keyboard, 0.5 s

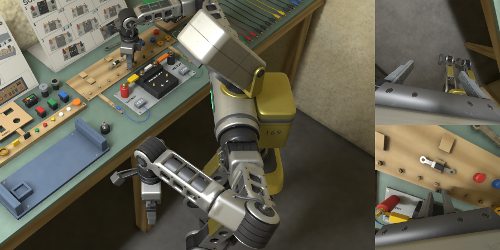R -170 1370 1463, -1 100 -1, 13 1 99, 21. L -50 1164 718, 0 100 0, -5 0 100, 110. Base. Camera 2279, 3 76 64, 100 -4 0

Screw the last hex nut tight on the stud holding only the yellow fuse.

R> d1 f21
